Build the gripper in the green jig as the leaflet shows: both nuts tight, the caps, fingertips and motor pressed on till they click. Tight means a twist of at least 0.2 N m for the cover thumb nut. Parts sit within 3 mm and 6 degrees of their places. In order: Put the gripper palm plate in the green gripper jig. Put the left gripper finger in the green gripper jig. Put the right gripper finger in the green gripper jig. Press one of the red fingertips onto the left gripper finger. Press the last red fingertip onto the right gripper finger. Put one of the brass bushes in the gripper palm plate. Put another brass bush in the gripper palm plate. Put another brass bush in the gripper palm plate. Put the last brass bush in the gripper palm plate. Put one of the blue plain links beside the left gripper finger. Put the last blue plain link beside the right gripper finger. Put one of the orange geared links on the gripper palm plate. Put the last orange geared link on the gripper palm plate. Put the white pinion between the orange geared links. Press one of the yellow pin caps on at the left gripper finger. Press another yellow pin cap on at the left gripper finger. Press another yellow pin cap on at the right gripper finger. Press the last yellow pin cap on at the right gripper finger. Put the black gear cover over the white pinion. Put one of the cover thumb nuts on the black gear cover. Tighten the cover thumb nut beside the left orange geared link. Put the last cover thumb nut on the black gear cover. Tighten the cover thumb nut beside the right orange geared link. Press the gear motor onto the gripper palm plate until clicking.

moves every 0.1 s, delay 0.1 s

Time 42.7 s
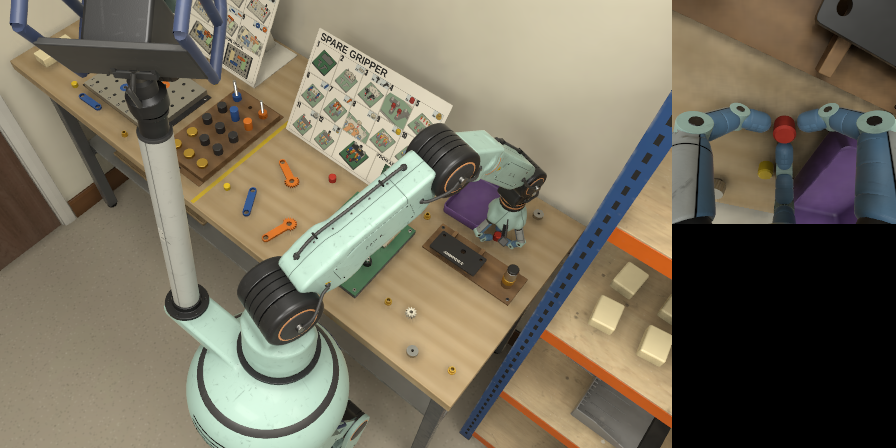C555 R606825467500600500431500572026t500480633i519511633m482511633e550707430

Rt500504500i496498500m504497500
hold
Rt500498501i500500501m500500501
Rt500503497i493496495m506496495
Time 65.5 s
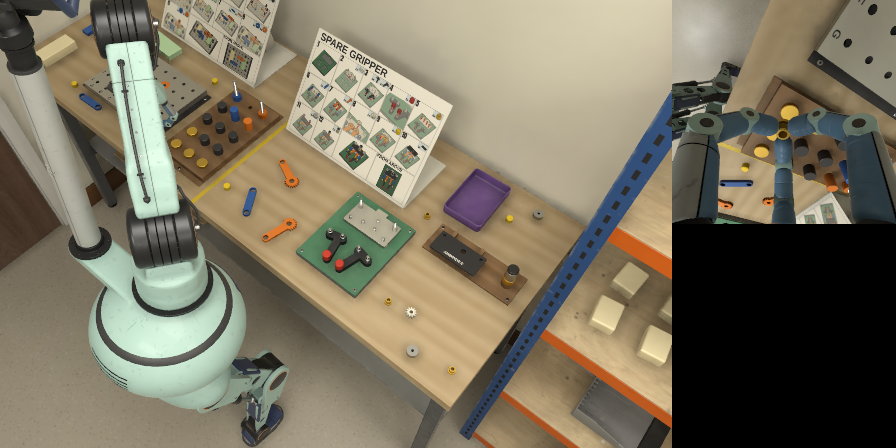C555 R389799534500600501563500578012t500486633i511507633m488507633e410675478

R562500471
R562500471
R562500471500499500500
R562500471
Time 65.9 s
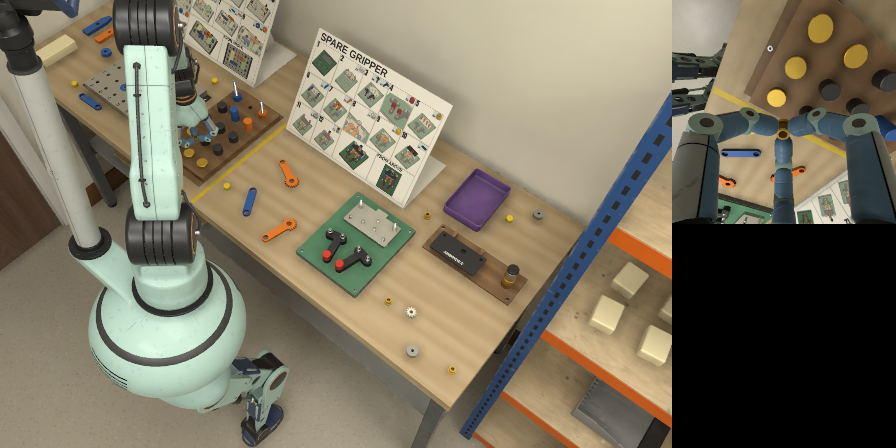C555 R416799522500600500562500578012t500486633i511507633m488507633e424667470

R563500471
R561500472
R561500472499499499500
R562500472
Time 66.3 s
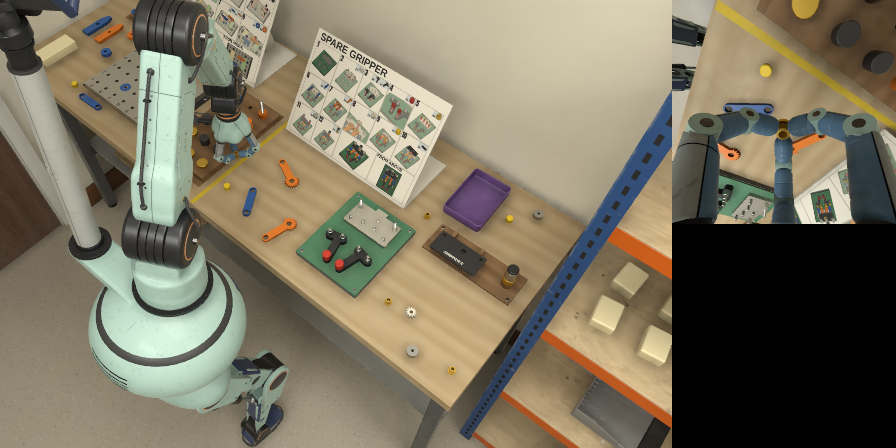C555 R443799509499600501562500579012t500486633i511507633m488507633e436663462

R563501471
R562501472
R562500472500499499500
R563500472
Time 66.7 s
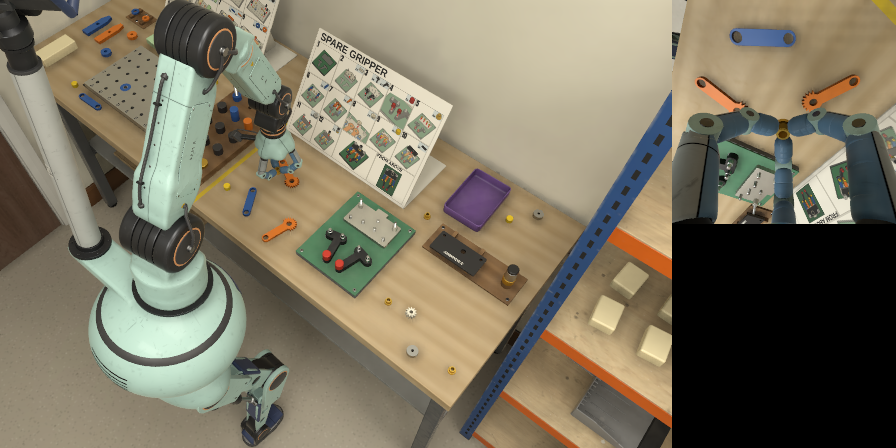C555 R471799496499600501561500579012t500486633i511507633m488507633e447663456

R563500473
R564501472499499499500
R561504473
R555517475
